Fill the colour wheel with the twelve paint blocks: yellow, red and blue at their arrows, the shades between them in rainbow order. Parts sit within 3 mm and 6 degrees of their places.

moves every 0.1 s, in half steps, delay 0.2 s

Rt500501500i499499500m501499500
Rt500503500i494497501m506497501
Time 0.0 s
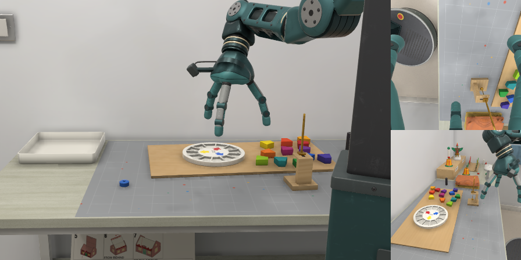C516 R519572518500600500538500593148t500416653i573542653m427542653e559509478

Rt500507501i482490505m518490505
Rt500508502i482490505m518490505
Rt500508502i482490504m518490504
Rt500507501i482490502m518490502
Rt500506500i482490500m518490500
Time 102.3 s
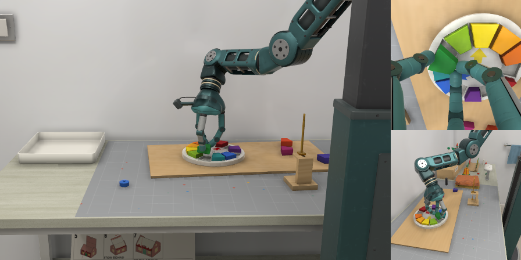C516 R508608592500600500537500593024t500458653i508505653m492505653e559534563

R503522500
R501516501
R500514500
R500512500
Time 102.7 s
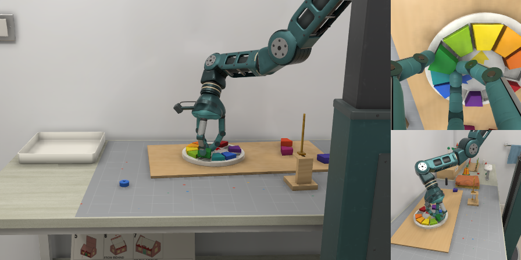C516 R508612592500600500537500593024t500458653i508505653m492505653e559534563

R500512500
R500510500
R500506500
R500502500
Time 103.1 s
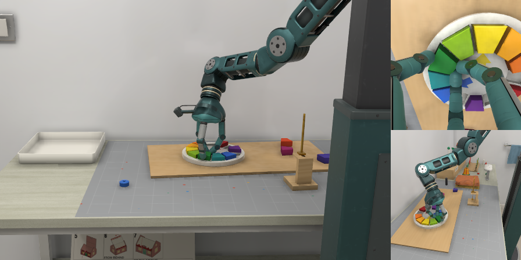C516 R508614592500600500537500593024t500458653i508505653m492505653e558532564

hold
hold
Rt500487500i503502500m497502500
Rt500486501
Rt500486501i504502500m496502500
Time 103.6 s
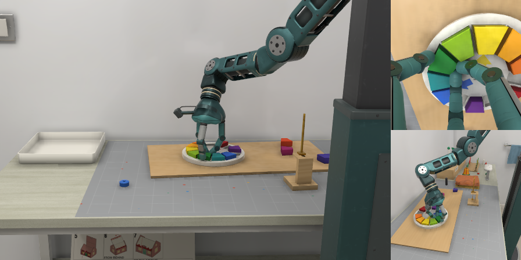C516 R508615592500600500537500593024t500458653i508505653m492505653e557532565

Rt500490499i502501500m498501500
Rt500498499m500500499
Rt500502499i499500500m501499500
Rt500504500
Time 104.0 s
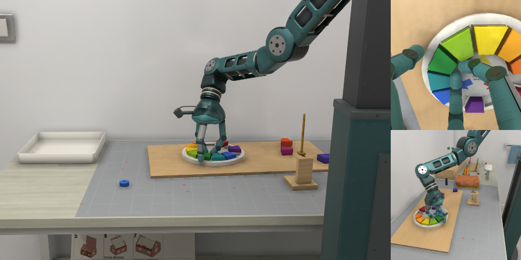C516 R508615592500600500537500593040t500441654i511506653m489507653e557532565

hold
Rt500502500
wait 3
R501486501
R501472504
R502466507500496500500
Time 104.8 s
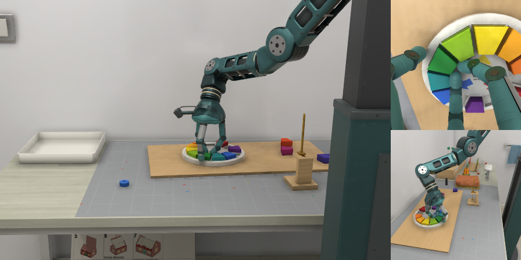C516 R508615592500600500537500593036t500446653i511506653m490506653e557532565

R507468513500490500500
R529476528497466500500
R554486542497438500500m500500499
R577492556496412499500
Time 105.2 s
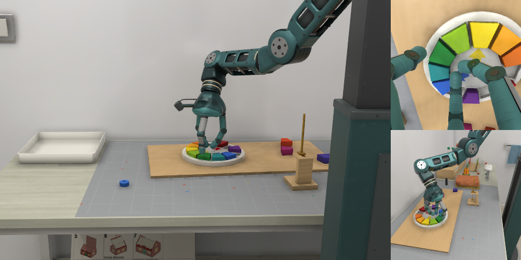C516 R509609593500600500534500594036t500446653i511506653m490506653e559533564

R593498562494396497500
R601496565493388499500
R605496561492386500500
R608496558489386500500
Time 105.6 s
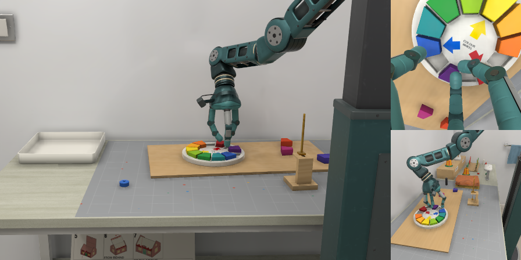C516 R523607604501600498479502598035t500446653i511506653m490506652e557525574

R605500550487390499500
R591506530494412500500
R575512506503436503500
R566512489506450506500
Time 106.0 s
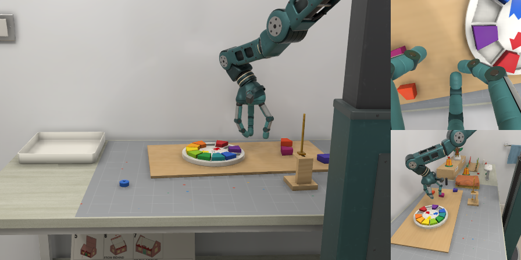C516 R544606615503600491416508554036t500446653i511506653m490506652e560522580

R562510482506456506500
R556514474510464507500
R549516467513474507500
R531512474510486504500
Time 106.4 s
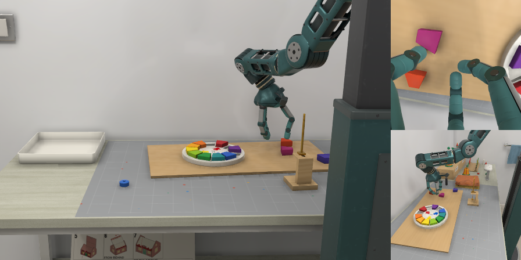C516 R559608615502600494402503517036t500446653i510506653m490506652e573538566

hold
hold
hold
hold
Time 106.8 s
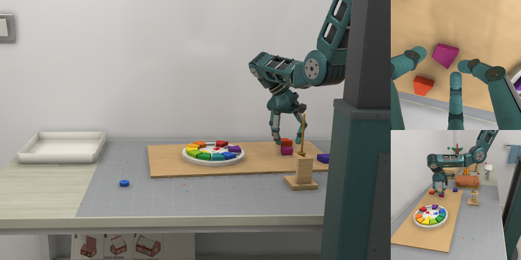C516 R566611610499600500400499505036t500446653i510506653m490506652e580545554

R501516499
R503530500
R503532500
R500522503
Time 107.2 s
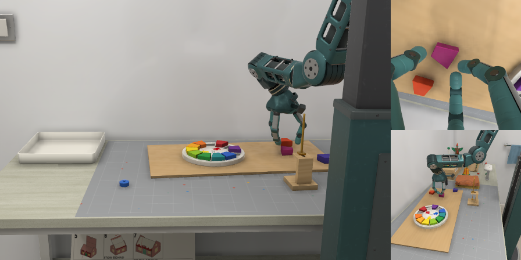C516 R565612610500600500400500505036t500446653i510506653m490506652e580545554

R499512501
hold
hold
hold
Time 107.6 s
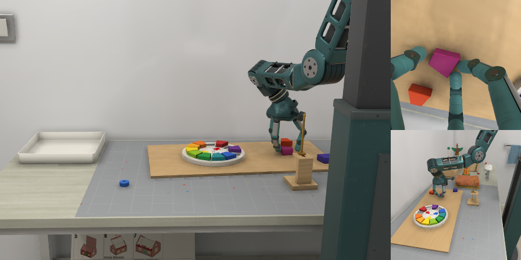C516 R566617610500600500400500505036t500446653i510506653m490506652e580545555

Rt500513499
hold
Rt500512499
Rt500509500
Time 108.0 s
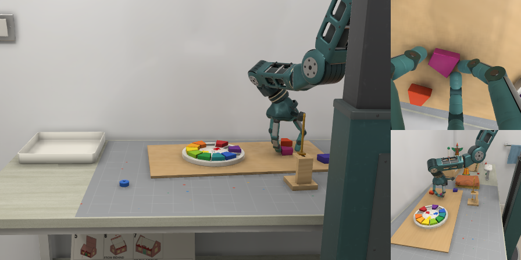C516 R566617610500600500400500505034t500449653i510506653m490506652e579545555

Rt500509500i500500499
Rt500509500m500500501
Rt500511499
Rt500513497i499499498
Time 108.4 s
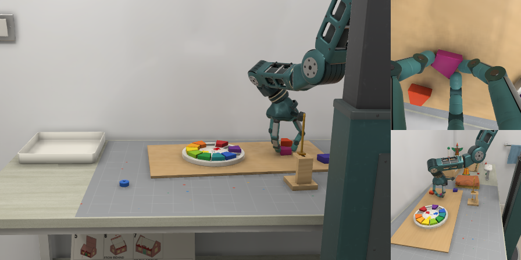C516 R566617610500600500400500505028t500458653i511506653m489506652e580545555

Rt500514497i498499499
Ri497498499m501499499
hold
hold
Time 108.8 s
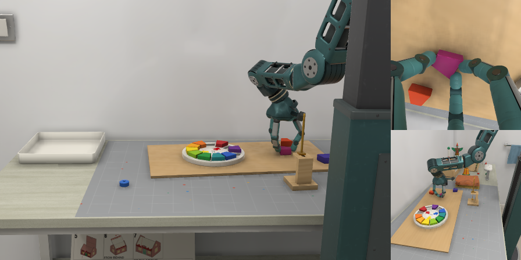C516 R566617610500600500400500505028t500460654i512507652m489506653e579545555

R500480500
R500460503
R496448516499498499500
R490452530494500497500
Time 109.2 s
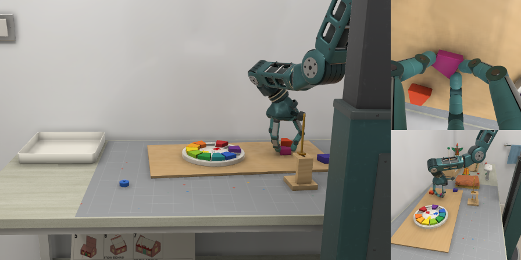C516 R566616610500600500400500505028t500460654i511507653m489507653e580545555

R479462544491510497500
R470480548491524497500
R464490540494538494500
R465496527497548494500
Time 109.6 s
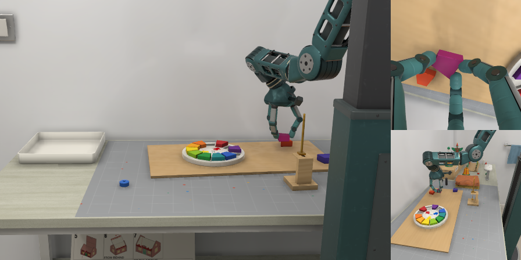C516 R564606615501600497400501507028t500460654i511507653m489507653e577542561

R466498517497552494500
R465496510499562496500
R458496498504582496500
R455500486507602496500
